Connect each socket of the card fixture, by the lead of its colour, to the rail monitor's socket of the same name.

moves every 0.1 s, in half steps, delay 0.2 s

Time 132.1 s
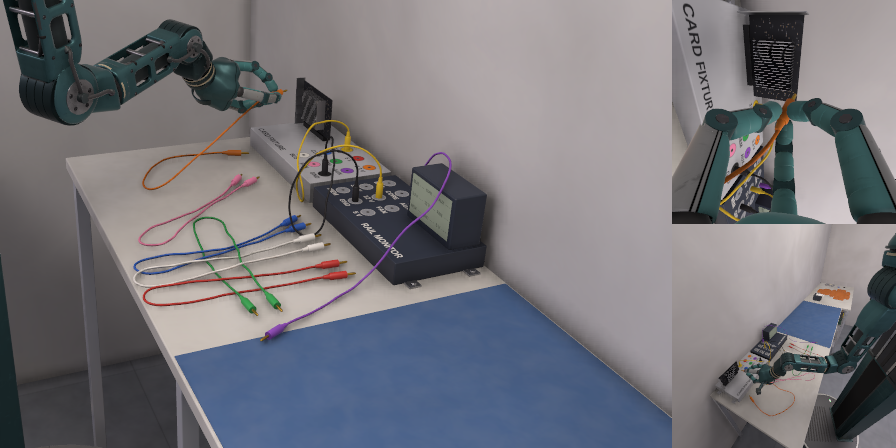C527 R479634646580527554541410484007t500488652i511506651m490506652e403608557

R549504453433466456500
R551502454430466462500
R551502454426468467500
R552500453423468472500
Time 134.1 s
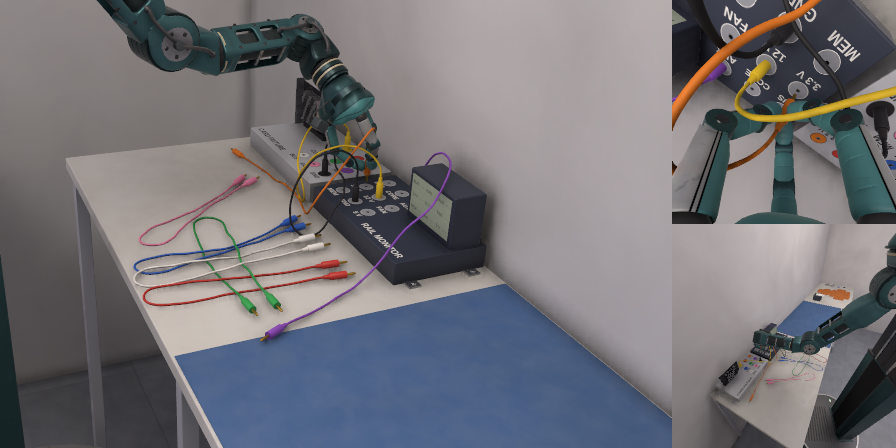C527 R522648606541591501453521586007t500488652i511506651m490506652e438592581

R501504503t500515492i483490489m520488487
R501506503t500516491m520488486
R501506503
R501506503
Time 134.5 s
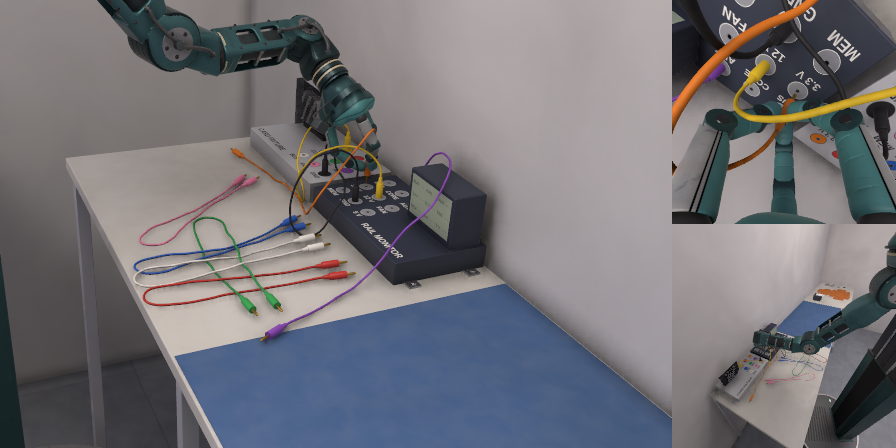C527 R522649606541591501453520586007t500489652i511506651m490506652e438591581

R500506500
R500508500
R500510500
R500508500
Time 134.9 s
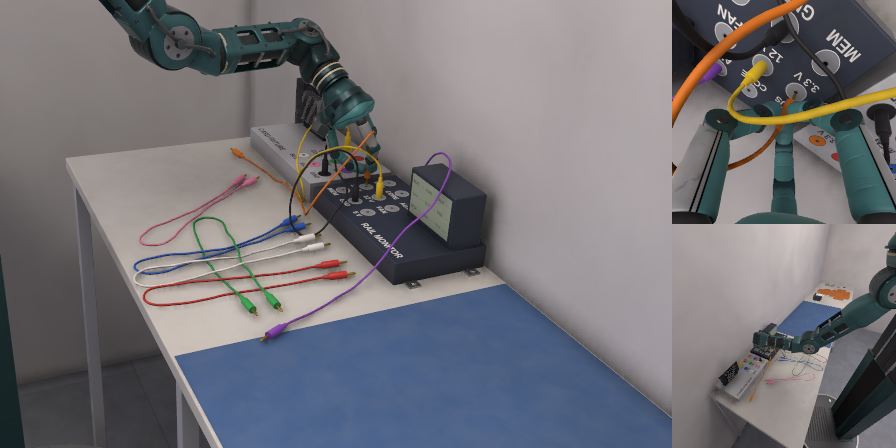C527 R522650606541591501453520586007t500489652i511506651m490506652e438591581

R500508500
R500512500
R500514500
R500516500
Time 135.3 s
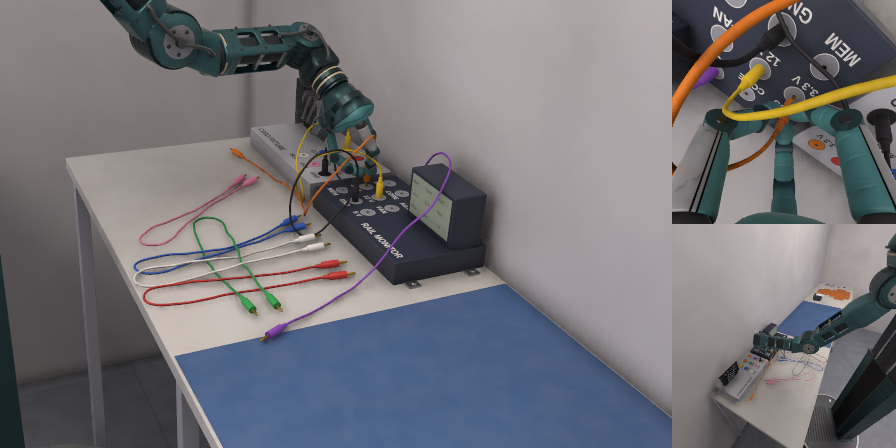C527 R522652606541591501453521586007t500489652i511506651m490506652e439591581

R500518500
R500516500
R500520500
R500524500
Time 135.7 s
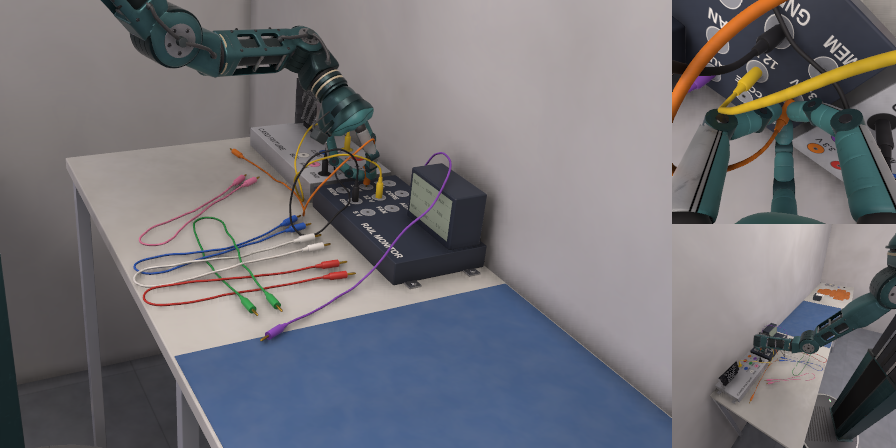C527 R522653606542591501453521586007t500489652i510506651m490506652e439590582

R500526500
R500528500
R500526500
hold
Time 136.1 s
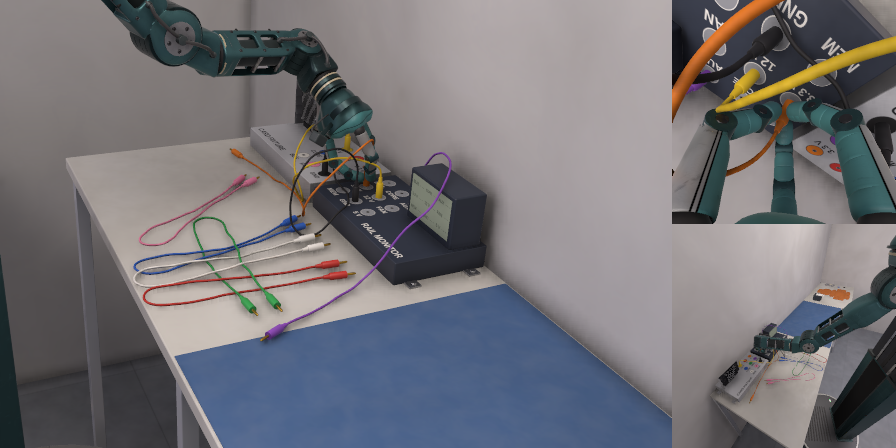C527 R522655606542591501453521586006t500489652i510506651m490506652e440590582

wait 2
R502510501500500500500t500514492i485491491m518490488
R501502503t500505496i493496496m509495494
R501502503t500496499i503502500m497502499
R499500502t500493501i507504502m493504501
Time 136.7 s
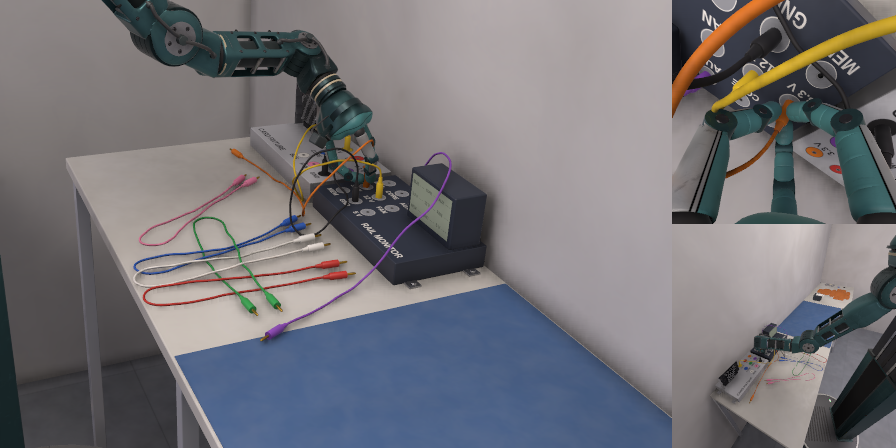C527 R522655606542591501453521586007t500488652i510506651m490506652e439590582

R497496501t500493501i507504502m493504501
R496488500t500495501i506503502
R494476498t500498500i502501501m498501500
R491464496
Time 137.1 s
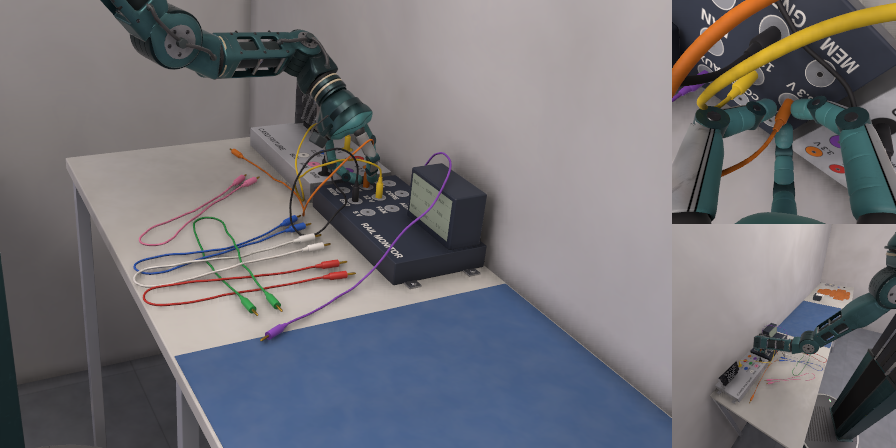C527 R522654606542591501453521586021t500481652i516509652m484509652e438591581

R478450490
R459440483
R432442487499496502500
R412452500498490506500t500500501
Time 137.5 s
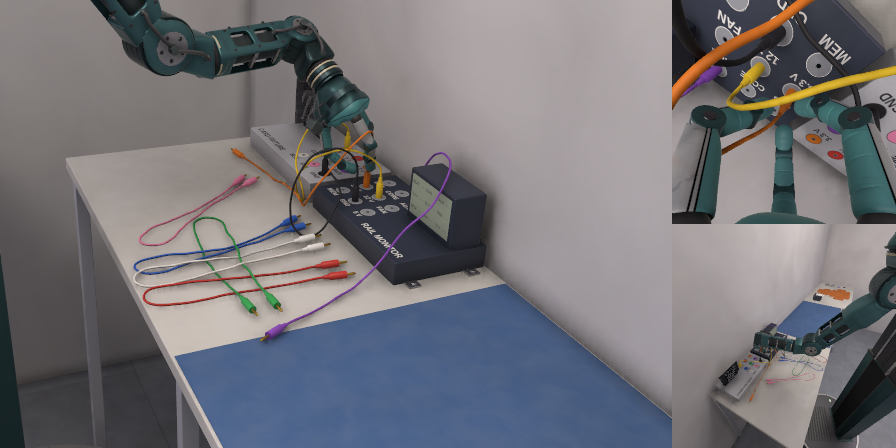C527 R518645605542591501453521586023t500480652i518510653m483510652e432596578

R409476537496484509500
R417500573495478511500t500502500i497498500m502499500
R424514591495474516500t500506500i495497500m504498501
R426518595495470518500m504498500
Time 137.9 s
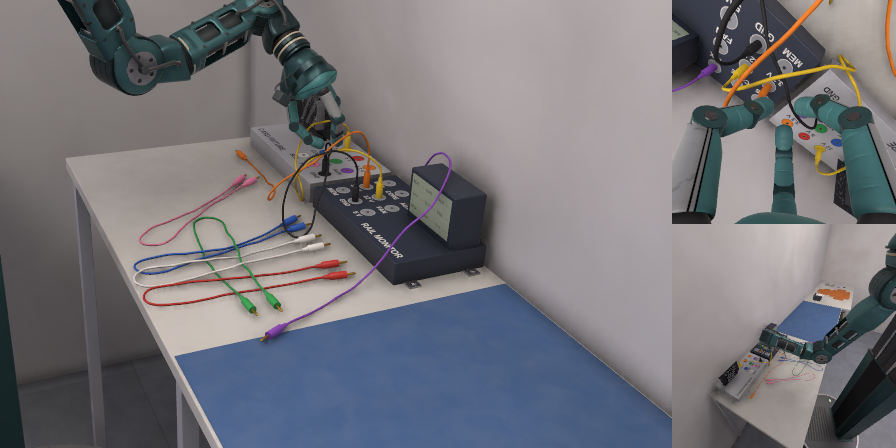C527 R502637607538592503446520582023t500480653i517510653m483510652e424600575

R427516594495468518500t500506500i495497500m505497500
R426516592495468518500t500506500i495497500m505497500
R424516591495468518500t500506500i495497500m505497500
R426516592494470517500t500506500i495497500m505497500
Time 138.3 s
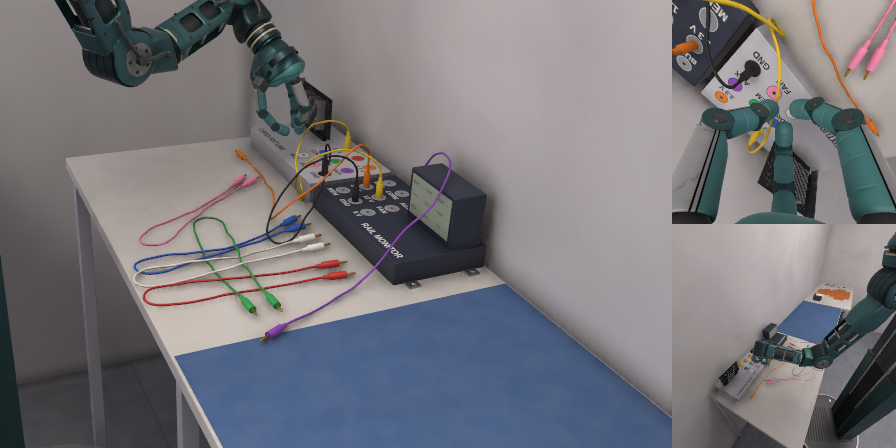C527 R484641629525597506426515565011t500487653i512507653m488507653e420598584

R428516592495474516500t500506499i495497499m505497499
R431518589497478512500i495497499m505497499
R439524575499484509500t500505498i494496497m506497497
R451530561500490507500t500506497i493496496
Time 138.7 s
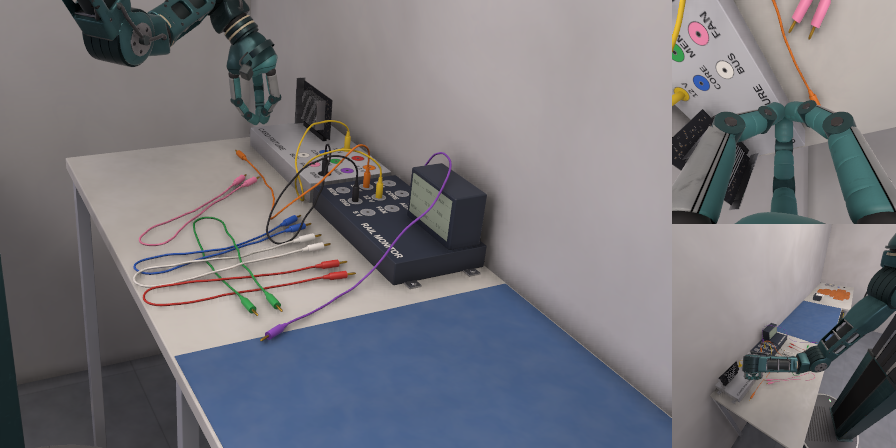C527 R469644647513599505414509550001t500493653i508504653m492505653e418594593

R471534538
R486534517m506497497
R497522505
hold
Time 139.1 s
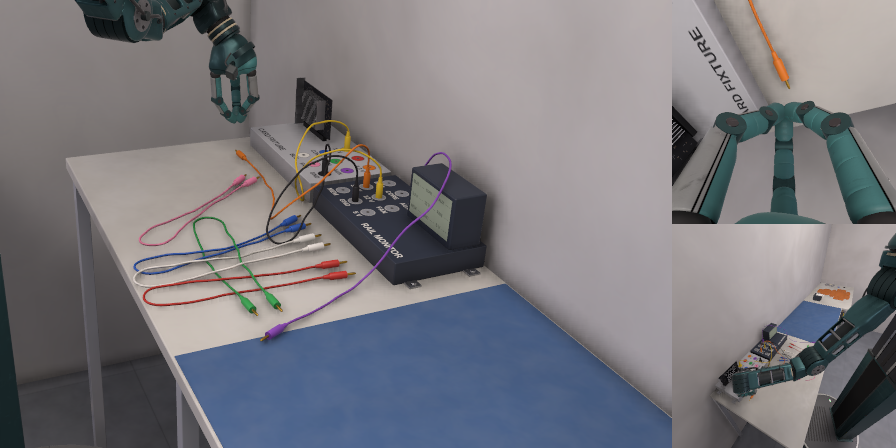C527 R458652660508600505410505542000t500493653i507504653m493504653e416587603

hold
Ri494497497
R501502498t500505498m505497497
R505512492498498503500t500499498i499500498m501500498
